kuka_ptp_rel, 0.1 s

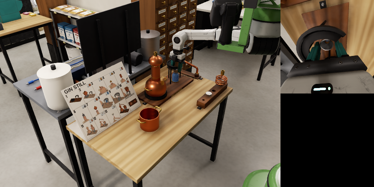R joints 69 73 -93 63 -104 76 98, 831 -316 114, 6 -2 -100, -98 21 -6, 48. Torso joints 434. Base. Camera 278 1081 921, 43 -71 -56, -87 -50 -4

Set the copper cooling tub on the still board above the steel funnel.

PTP_REL {A1 0.30, A2 0.72, A3 0.22, A4 0.90, A5 0.40, A6 0.70, A7 0.43}
